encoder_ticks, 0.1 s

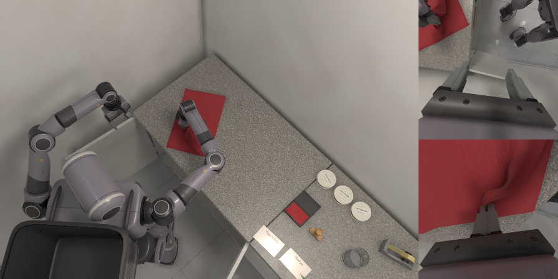R joints 81 43 -78 76 90 -88 -46, 537 -272 920, 2 16 -99, -98 21 1, 3. L joints 139 -9 -122 55 -25 93 -84, 423 -40 1183, -6 -6 -100, -70 71 0, 77. Torso joints 362. Camera -214 -472 2509, 39 4 -92, 6 -100 -1
2969,2541,1156,2915,3068,1052,1524,3,3634,1949,659,2679,1769,3106,1091,77,362

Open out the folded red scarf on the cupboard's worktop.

2968,2519,1155,2793,3068,1056,1424,6,3621,1964,635,2701,1784,3075,1234,71,362
